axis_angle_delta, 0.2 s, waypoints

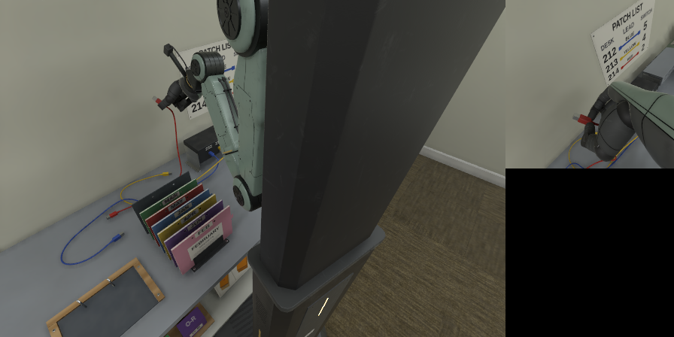R 521 100 1161, 29 74 -60, 77 -56 -31, 0, tips 22 42 128, 25 67 131, 8 54 75, -14 52 67. Base. Camera -260 237 1552, 63 -39 -67, -53 -85 0

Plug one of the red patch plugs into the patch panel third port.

position: 0.5 -5.4 -2.0; rotation: -0.14 0.32 -0.94 9.6; thumb: 0.4 2.1 -1.2; index: 0.4 -2.1 -1.4; middle: 0.0 0.0 0.0; ring: 0.0 0.0 0.0
base: 0.0 0.0 0.0
